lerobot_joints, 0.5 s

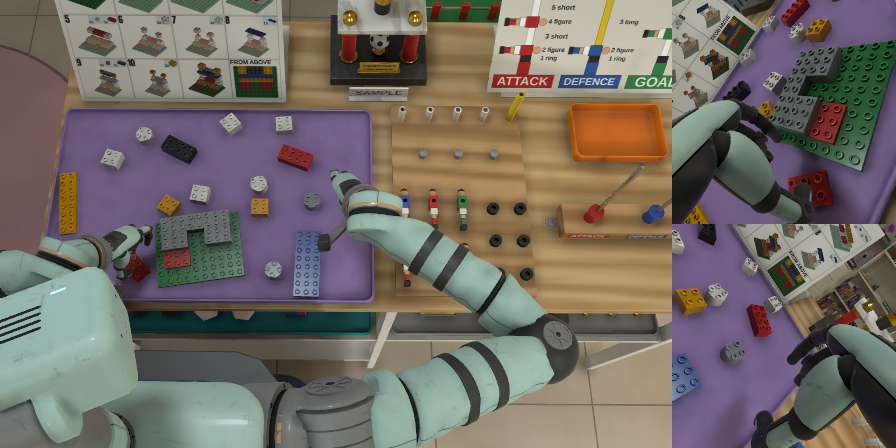R joints 31 72 -36 128 67 -72 64, 434 -248 923, 0 1 -100, 95 30 0, 37, tips 13 6 95, 12 73 96, 5 37 62. L joints 39 54 -60 134 54 -87 87, 352 116 859, -10 -4 -99, -92 38 8, 32, tips 13 -9 95, 13 -70 96, 5 -36 60. Torso joints 271. Base. Camera 19 -237 1949, 35 0 -94, 1 -100 0
{"right_j1.pos": 30.8, "right_j2.pos": 72.3, "right_j3.pos": -35.9, "right_j4.pos": 127.7, "right_j5.pos": 67.0, "right_j6.pos": -72.4, "right_j7.pos": 64.1, "right_grip.pos": 46, "right_thumb_x.pos": 12.7, "right_thumb_y.pos": 5.6, "right_thumb_z.pos": 94.9, "right_index_x.pos": 12.5, "right_index_y.pos": 72.9, "right_index_z.pos": 95.5, "right_middle_x.pos": 5.3, "right_middle_y.pos": 37.0, "right_middle_z.pos": 62.4, "left_j1.pos": 38.9, "left_j2.pos": 54.4, "left_j3.pos": -60.0, "left_j4.pos": 133.9, "left_j5.pos": 53.7, "left_j6.pos": -86.7, "left_j7.pos": 87.4, "left_grip.pos": 39, "left_thumb_x.pos": 13.0, "left_thumb_y.pos": -8.9, "left_thumb_z.pos": 95.4, "left_index_x.pos": 12.8, "left_index_y.pos": -69.9, "left_index_z.pos": 95.9, "left_middle_x.pos": 5.1, "left_middle_y.pos": -36.1, "left_middle_z.pos": 60.2, "t1.pos": 271.0, "forward.pos": 0.0, "left.pos": 0.0, "turn_left.pos": 0.0}

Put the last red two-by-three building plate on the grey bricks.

{"right_j1.pos": 30.8, "right_j2.pos": 72.3, "right_j3.pos": -36.0, "right_j4.pos": 127.7, "right_j5.pos": 67.0, "right_j6.pos": -72.4, "right_j7.pos": 64.1, "right_grip.pos": 45, "right_thumb_x.pos": 12.7, "right_thumb_y.pos": 5.5, "right_thumb_z.pos": 94.9, "right_index_x.pos": 12.5, "right_index_y.pos": 73.1, "right_index_z.pos": 95.2, "right_middle_x.pos": 5.3, "right_middle_y.pos": 36.8, "right_middle_z.pos": 62.8, "left_j1.pos": 33.2, "left_j2.pos": 48.3, "left_j3.pos": -57.9, "left_j4.pos": 135.9, "left_j5.pos": 49.9, "left_j6.pos": -106.1, "left_j7.pos": 113.1, "left_grip.pos": 45, "left_thumb_x.pos": 12.9, "left_thumb_y.pos": -5.8, "left_thumb_z.pos": 94.3, "left_index_x.pos": 12.9, "left_index_y.pos": -73.3, "left_index_z.pos": 95.3, "left_middle_x.pos": 5.1, "left_middle_y.pos": -36.4, "left_middle_z.pos": 62.5, "t1.pos": 271.0, "forward.pos": 0.1, "left.pos": -0.1, "turn_left.pos": 0.0}
